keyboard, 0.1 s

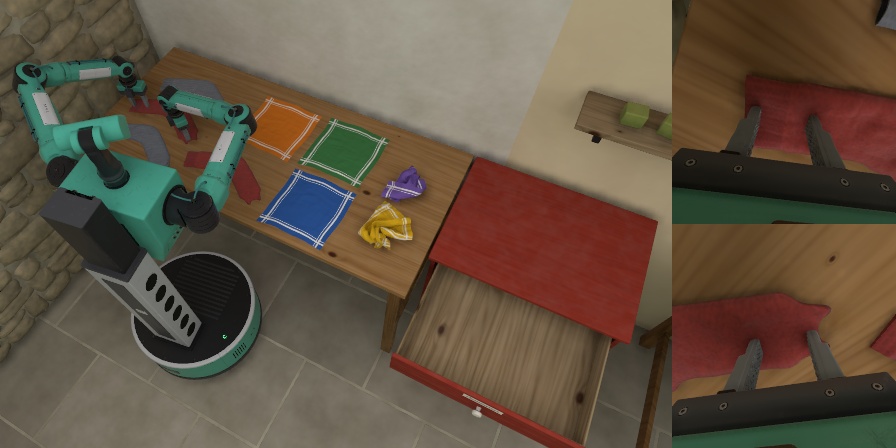R -703 1571 1427, 0 100 0, 49 0 -87, 50. L -936 1570 1608, 0 100 0, 99 0 -11, 50. Base. Camera 2385, -3 85 52, 100 4 0

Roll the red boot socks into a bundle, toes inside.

R> r1 L> f1
